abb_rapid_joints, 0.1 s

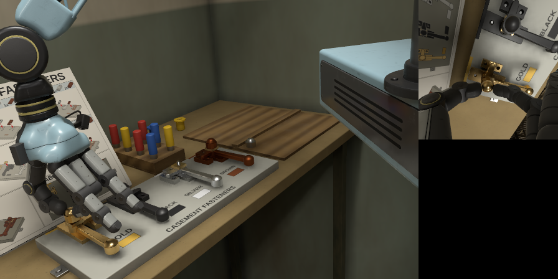R joints -44 59 42 98 -49 48 -132, 249 647 62, -3 -6 -100, -47 -88 7, 19, tips 0 -24 158, 30 119 162, 0 19 160, -30 119 162. Torso joints 621. Base. Camera -372 403 401, 94 -1 -35, -6 -99 -11
MoveAbsJ [-44.0,58.7,42.0,98.0,-49.1,48.0,-132.5], vmax, fine, tool0;
g_MoveTo 18.9;
Set_thumb [0.0,-23.6,157.8];
Set_index [30.3,119.0,162.0];
Set_middle [0.0,18.5,160.4];
Set_ring [-30.3,119.4,161.7];
Set_torso [620.6];
Set_base [0.0,0.0,0.0];

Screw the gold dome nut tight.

MoveAbsJ [-46.5,56.2,36.8,98.6,-42.3,43.4,-110.3], vmax, fine, tool0;
g_MoveTo 4.2;
Set_thumb [0.0,-20.4,156.3];
Set_index [30.3,117.8,162.1];
Set_middle [0.0,13.3,157.2];
Set_ring [-30.3,118.2,162.4];
